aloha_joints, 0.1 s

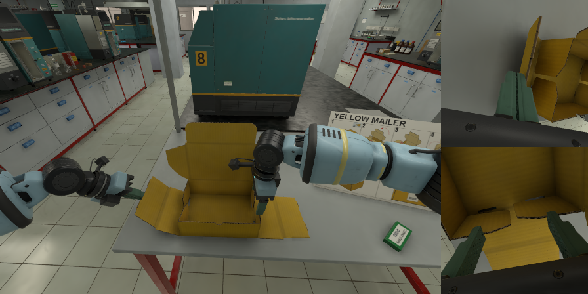R joints 108 28 -98 95 86 -80 -22, 503 -108 936, 4 1 -100, 100 0 4, 78. L joints 78 67 -68 111 88 -50 44, 499 257 944, 34 -52 -78, 0 -84 55, 0. Torso joints 461. Base. Camera 163 2 1393, 80 2 -60, 2 -100 0
[1.364, 1.172, -1.192, 1.939, 1.536, -0.881, 0.761, 0.00, 1.887, 0.482, -1.705, 1.657, 1.504, -1.403, -0.390, 0.71, 0.461, 0.000, 0.000, 0.000]

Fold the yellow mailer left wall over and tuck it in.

[1.444, 1.114, -1.214, 1.986, 1.465, -0.943, 0.903, 0.14, 1.866, 0.479, -1.721, 1.647, 1.483, -1.383, -0.387, 0.72, 0.461, 0.000, 0.000, 0.000]
